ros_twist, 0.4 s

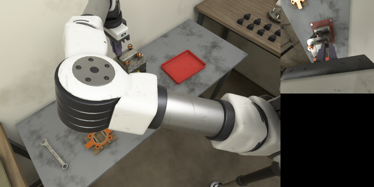R 764 47 976, 2 0 -100, 100 4 2, 12. Base. Camera 305 287 1458, 45 -32 -84, -63 -77 -4

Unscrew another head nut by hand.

twist: {linear: {x: 0.000, y: 0.000, z: 0.000}, angular: {x: -0.01, y: 0.00, z: 0.30}}
gripper: {position: 0.023}
cmd_vel: {linear: {x: 0.000, y: 0.000}, angular: {z: 0.000}}
